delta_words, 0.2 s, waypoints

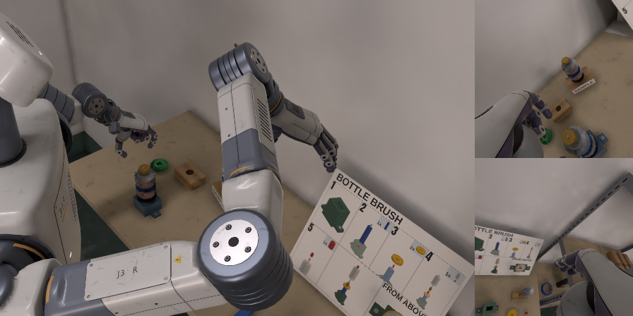R 119 704 822, 0 100 0, 99 0 12, 96, tips 15 -12 123, 21 106 124, 4 106 125, -13 107 122, -28 104 102. L -238 1083 1283, 0 100 0, -85 0 -53, 40, tips 15 -9 115, 15 -84 117, 6 -43 74, -10 -40 66, -21 -39 59. Base. Camera 2116, 2 65 76, 100 -3 0

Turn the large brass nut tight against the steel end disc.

done
